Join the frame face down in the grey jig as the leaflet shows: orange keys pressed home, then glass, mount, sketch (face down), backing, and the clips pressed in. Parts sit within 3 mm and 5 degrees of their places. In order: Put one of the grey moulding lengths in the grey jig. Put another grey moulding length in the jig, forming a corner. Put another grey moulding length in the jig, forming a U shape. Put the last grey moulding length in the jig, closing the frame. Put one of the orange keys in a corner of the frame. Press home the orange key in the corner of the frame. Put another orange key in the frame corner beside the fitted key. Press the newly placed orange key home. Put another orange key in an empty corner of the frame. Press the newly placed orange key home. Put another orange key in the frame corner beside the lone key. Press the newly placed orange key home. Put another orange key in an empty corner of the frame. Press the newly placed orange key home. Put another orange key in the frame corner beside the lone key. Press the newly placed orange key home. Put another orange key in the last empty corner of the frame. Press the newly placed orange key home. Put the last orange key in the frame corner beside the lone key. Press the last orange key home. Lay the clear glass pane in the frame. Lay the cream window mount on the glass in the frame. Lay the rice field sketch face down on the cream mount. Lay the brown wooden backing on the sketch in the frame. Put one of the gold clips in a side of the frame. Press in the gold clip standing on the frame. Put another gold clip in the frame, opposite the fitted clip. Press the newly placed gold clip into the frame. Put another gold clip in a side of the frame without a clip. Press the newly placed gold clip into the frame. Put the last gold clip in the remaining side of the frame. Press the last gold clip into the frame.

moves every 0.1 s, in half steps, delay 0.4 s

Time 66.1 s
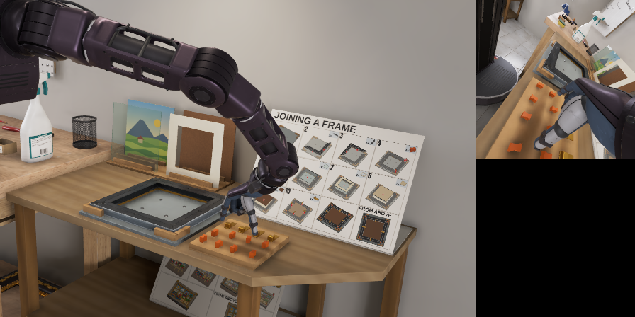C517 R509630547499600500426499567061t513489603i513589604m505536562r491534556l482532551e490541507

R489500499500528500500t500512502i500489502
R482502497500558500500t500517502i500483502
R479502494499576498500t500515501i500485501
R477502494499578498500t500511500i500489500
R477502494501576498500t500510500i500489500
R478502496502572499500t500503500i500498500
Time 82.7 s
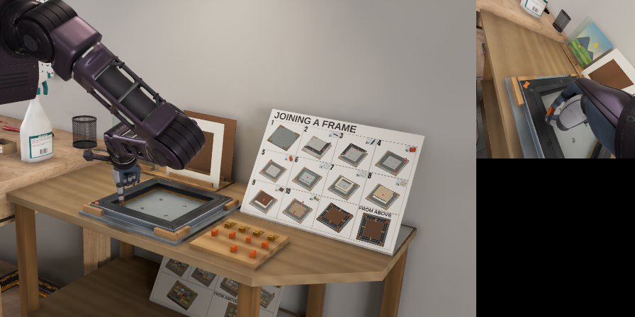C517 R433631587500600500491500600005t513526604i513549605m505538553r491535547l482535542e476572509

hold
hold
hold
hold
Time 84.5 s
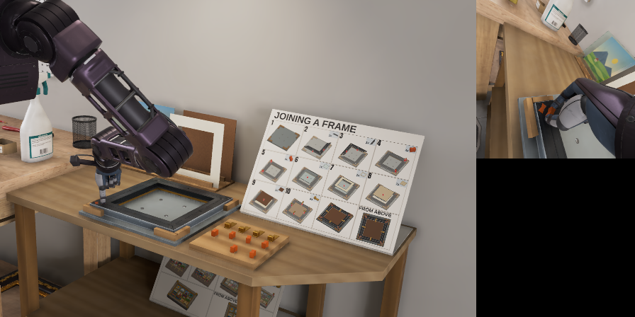C517 R422637594500600500478500598005t513526604i513549605m505538553r491535547l482535542e469580520

Rt500491500i499510500m500498503r500499502l501498502
Rt500495500i500508500m500499503r500499505l500498505
Rm500499506l500499503
Ri500501500m500500505l500500505
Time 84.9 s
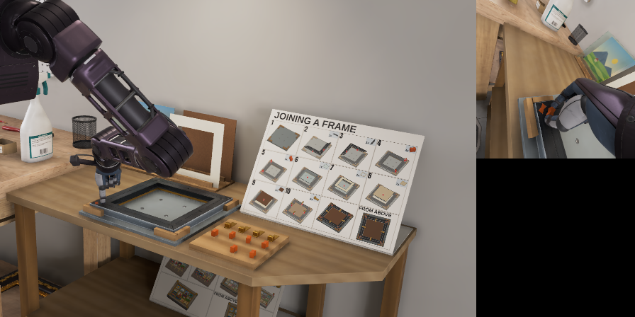C517 R421637594500600500478500597009t513523604i513552605m505538553r491535547l482535542e469580520

Rm500500505r500500502
Rm500500503
Rr500500502
R500496500499500498500m500500501r500500502
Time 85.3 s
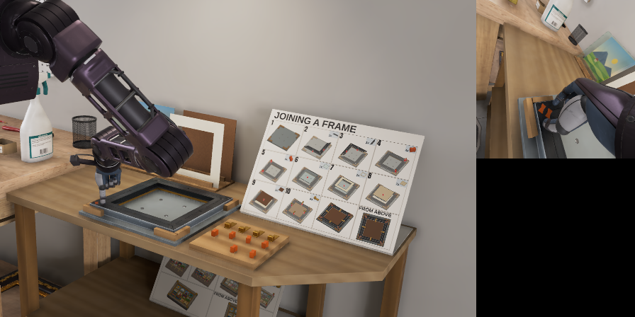C517 R422637594500600500478500598018t513518604i513561605m505536558r492534552l482533546e469580520

R502488493491500497500
R504482484482500495500
R506488479475500495500r500500501e515482523
R506500479475500495500
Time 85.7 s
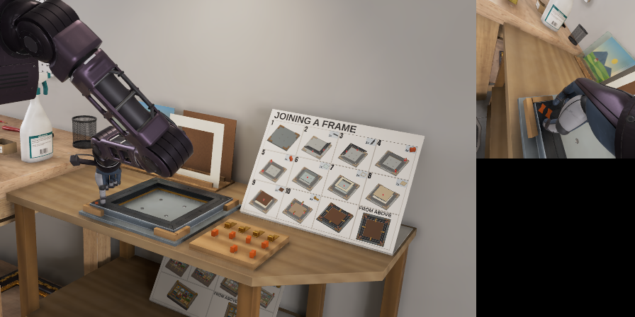C517 R422637594500600500478500598018t513518604i513561605m505536562r492534554l482533549e469580520

R502512487484500496500
R498520494
R498524499
R498526499
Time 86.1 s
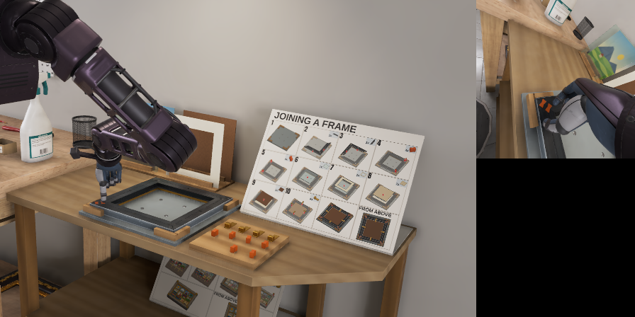C517 R423635590503599488478512597018t513518604i513561605m505536562r492534555l482533549e471578522

R499524496
R500518494496500499500i500504501
R500502492
R500486492i500506502
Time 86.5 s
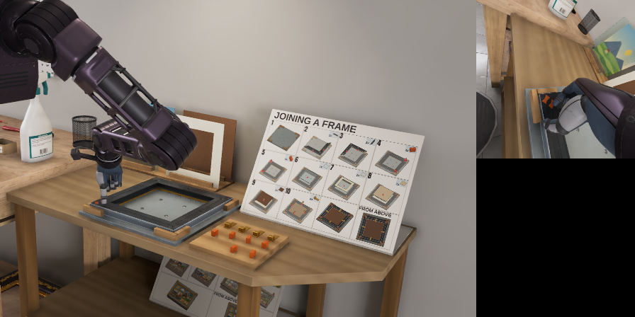C517 R423637589504599485478516596017t513518604i513558605m505536562r492534556l482533549e471578524

R499484496
R498488501
Ri500498499
hold
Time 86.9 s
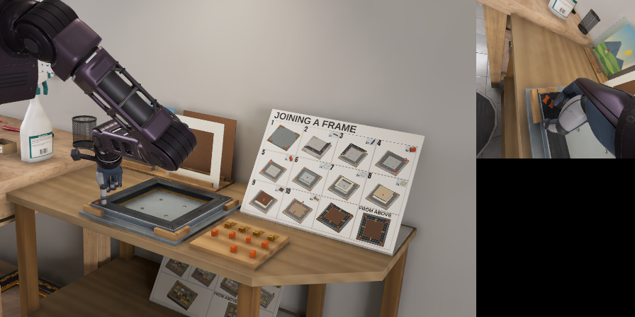C517 R423637589504599484478516596018t513518604i512560605m505536562r492534556l482533549e471578524

hold
R532490488502510499500
R565482474504520501500
R596484459506530500500
R611494452506534500500
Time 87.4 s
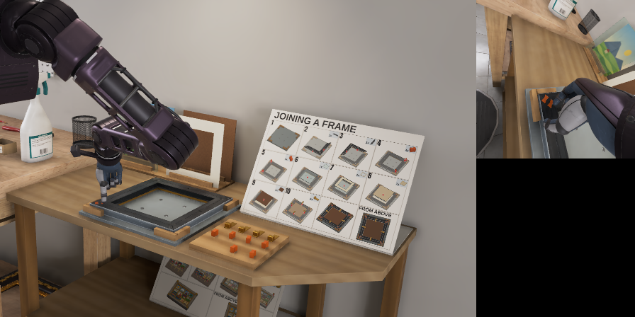C517 R423635589504599483478517596018t513518604i513561605m505536562r492534556l482533549e472578524

R619498450508536500500
R617500453508536500500e527432423
R617500453508536500500e522432433
R619500452508536498500e516434441
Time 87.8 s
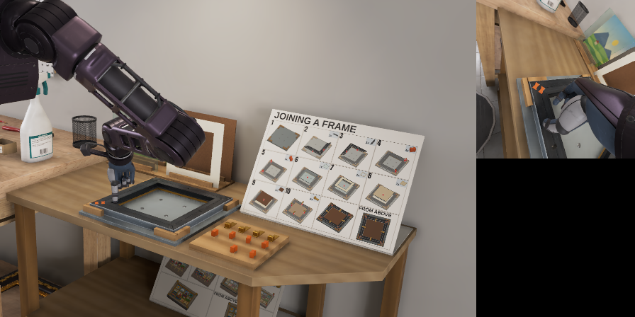C517 R434632585502599486489515598018t513518604i513561605m505536562r492534556l482533549e476572515

R619500452508536498500
R619498452507536496500
R617500453507536496500
R614502454507536496500
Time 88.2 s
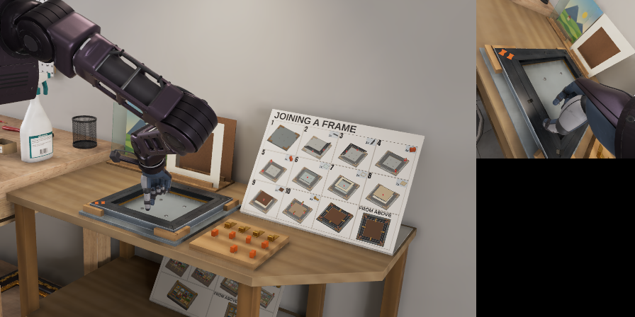C517 R458632575498600491514509599018t513518604i513561605m505536562r492534556l482533549e482560500

R593512462507530496500
R563520473505520496500
R531516487501510498500
hold
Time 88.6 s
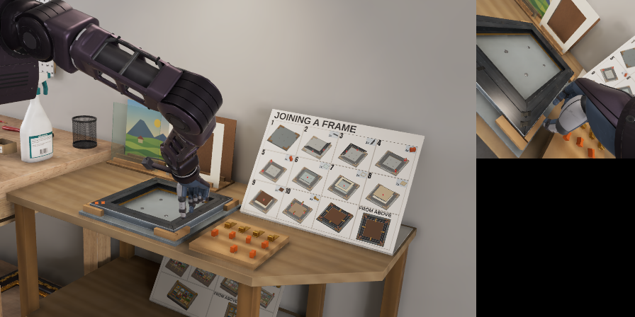C517 R481632566498600497537504593018t513518604i513561605m505536562r492534556l482533549e483549491

hold
R496500501
hold
R498506501t500504500i500496500l500499501
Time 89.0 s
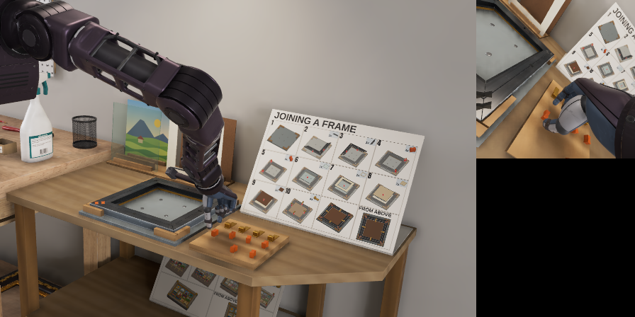C517 R496635560500600500551500586018t513518604i513561605m505536562r492534556l482533549e483547489

R499516502500502500500
R499522502500504500500t500504500
R499522502t500504500i500496500
R499516502
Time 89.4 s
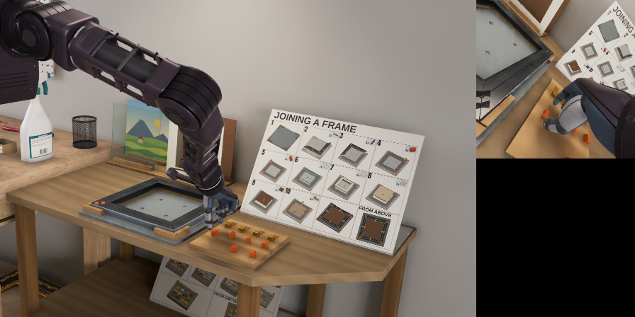C517 R496635560500600500551500586018t513518604i513561605m505536562r492534556l482533549e483547489

Rt500504500i500496500
Rt500503500i500496500
Rt500503500i500496500
Rt500504500i501496500
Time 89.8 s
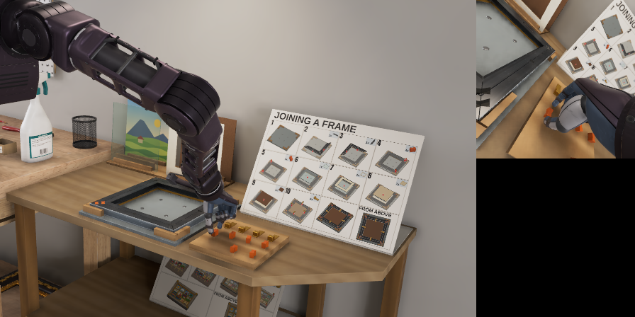C517 R496639560500600500553500585011t513522604i513557605m505536562r492534556l482532550e482551489

Rt500501500i500499500
Rt500506498i501495498m500500499r500500499l501501499
Rt501510496i501490496m500500497r500500497l501500498
Rt501511496i502489496l501500498
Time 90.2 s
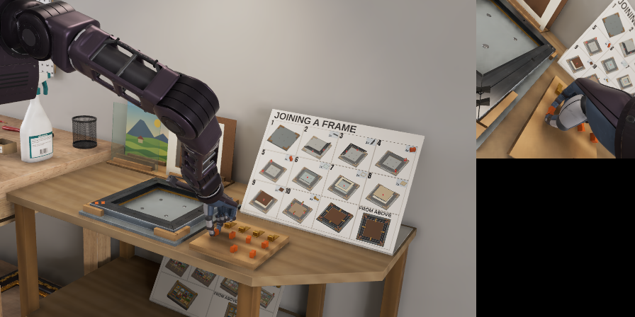C517 R496640560500600500553500585006t513526604i513553605m505536562r492534556l482532550e482551490

Rm500500497l501500498
Rm500500497r500500498l501500498
R496494501t501510497r500500498
R495468506m500500497r500500498l500500498
